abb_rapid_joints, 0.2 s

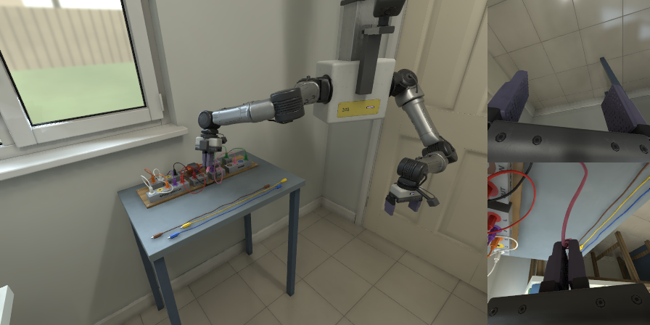R joints 95 28 101 104 -71 -80 74, 222 -722 949, 29 -17 -94, 48 87 -1, 5. L joints 40 13 -62 95 41 -102 64, 448 8 765, 0 0 -100, 0 -100 0, 94. Torso joints 313. Base. Camera 1133 -692 1371, -90 12 -43, 15 99 -5
T_ROB_R: MoveAbsJ [94.6,27.7,101.3,104.2,-71.3,-80.5,73.6], vmax, fine, tool0;
T_ROB_R: g_MoveTo 5.0;
T_ROB_L: MoveAbsJ [39.6,12.7,-62.3,94.6,41.1,-101.9,63.9], vmax, fine, tool0;
T_ROB_L: g_MoveTo 94.0;
Set_torso [313.2];
Set_base [0.0,0.0,0.0];

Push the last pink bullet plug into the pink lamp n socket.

T_ROB_R: MoveAbsJ [90.5,26.4,97.3,103.5,-83.6,-84.0,68.7], vmax, fine, tool0;
T_ROB_R: g_MoveTo 0.4;
Set_base [-0.1,-0.1,0.0];
